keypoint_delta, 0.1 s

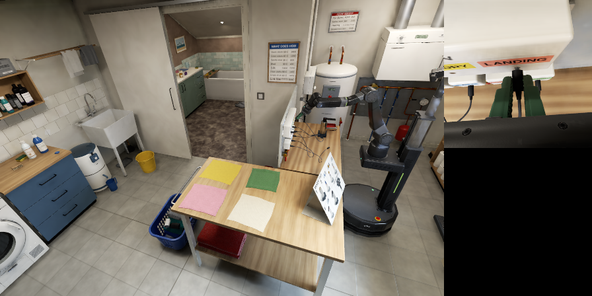R 585 913 1735, -52 83 22, 39 0 92, 13. Base. Camera 1252, -5 56 83, 100 9 0

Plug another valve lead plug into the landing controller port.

R491500504500497513490497490 B500500500
